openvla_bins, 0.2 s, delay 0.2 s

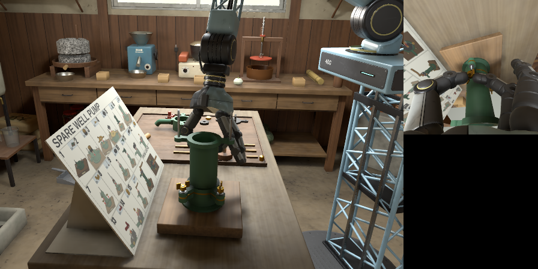R 11 46 909, -12 99 7, 93 14 -35, 7, tips 0 -17 158, 30 96 176, 0 14 160, -30 105 172. Base. Camera 1392, 2 -93 -37

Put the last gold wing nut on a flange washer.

128 129 127 128 128 128 0 128 128 128 128 128 128 128 128 128 128 128 128 128 128 128
